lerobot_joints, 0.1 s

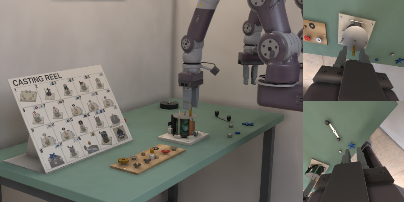R joints 11 10 22 127 1 22 33, 325 -241 1022, -1 1 -100, -71 -71 0, 23. L joints -10 20 31 106 0 24 10, 394 133 979, 0 0 -100, -1 -100 0, 40. Torso joints 790. Base. Camera -420 1584 1348, 55 -81 -21, -83 -56 1
{"right_j1.pos": 11.3, "right_j2.pos": 9.8, "right_j3.pos": 22.2, "right_j4.pos": 126.9, "right_j5.pos": 0.5, "right_j6.pos": 21.5, "right_j7.pos": 33.1, "right_grip.pos": 24, "left_j1.pos": -9.6, "left_j2.pos": 19.6, "left_j3.pos": 30.9, "left_j4.pos": 105.9, "left_j5.pos": -0.4, "left_j6.pos": 23.8, "left_j7.pos": 9.7, "left_grip.pos": 43, "t1.pos": 790.1, "forward.pos": 0.0, "left.pos": 0.0, "turn_left.pos": 0.0}

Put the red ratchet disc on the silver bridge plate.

{"right_j1.pos": 11.2, "right_j2.pos": 9.8, "right_j3.pos": 22.2, "right_j4.pos": 127.0, "right_j5.pos": 0.5, "right_j6.pos": 21.5, "right_j7.pos": 33.2, "right_grip.pos": 24, "left_j1.pos": -7.5, "left_j2.pos": 15.0, "left_j3.pos": 28.9, "left_j4.pos": 108.1, "left_j5.pos": -0.3, "left_j6.pos": 28.3, "left_j7.pos": 7.5, "left_grip.pos": 43, "t1.pos": 790.0, "forward.pos": 0.1, "left.pos": 0.2, "turn_left.pos": 0.0}
